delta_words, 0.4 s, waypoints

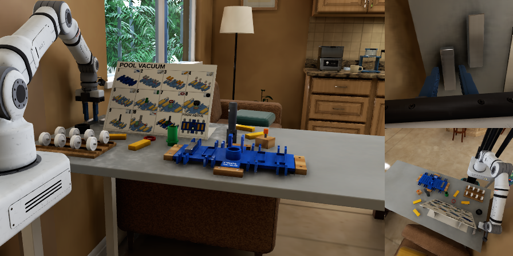R -426 323 1429, 0 100 0, 96 0 -27, 33. Base. Camera 1169, 1 24 97, 100 -2 0

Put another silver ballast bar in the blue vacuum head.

R down 6 tipaway 0 close 23
